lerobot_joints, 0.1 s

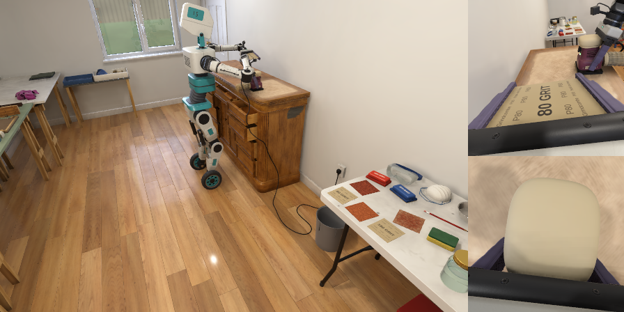R joints 69 52 -65 125 -117 97 69, 457 -207 977, 37 -1 -93, -5 -100 -1, 98. L joints 90 40 -92 57 -19 67 -83, 621 112 1124, 11 -94 -31, -99 -12 0, 111. Torso joints 388. Base. Camera -663 -2269 1669, 34 79 -52, 91 -42 -4
{"right_j1.pos": 68.7, "right_j2.pos": 51.6, "right_j3.pos": -64.8, "right_j4.pos": 125.4, "right_j5.pos": -116.7, "right_j6.pos": 96.5, "right_j7.pos": 69.4, "right_grip.pos": 76, "left_j1.pos": 89.9, "left_j2.pos": 39.5, "left_j3.pos": -91.5, "left_j4.pos": 56.5, "left_j5.pos": -18.6, "left_j6.pos": 67.0, "left_j7.pos": -83.5, "left_grip.pos": 87, "t1.pos": 387.5, "forward.pos": 0.0, "left.pos": 0.0, "turn_left.pos": 0.0}

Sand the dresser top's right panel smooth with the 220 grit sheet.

{"right_j1.pos": 68.0, "right_j2.pos": 46.9, "right_j3.pos": -66.9, "right_j4.pos": 123.6, "right_j5.pos": -118.3, "right_j6.pos": 97.4, "right_j7.pos": 71.5, "right_grip.pos": 69, "left_j1.pos": 89.9, "left_j2.pos": 39.0, "left_j3.pos": -91.5, "left_j4.pos": 55.6, "left_j5.pos": -18.5, "left_j6.pos": 67.5, "left_j7.pos": -83.5, "left_grip.pos": 78, "t1.pos": 386.5, "forward.pos": -0.1, "left.pos": -0.2, "turn_left.pos": 0.0}
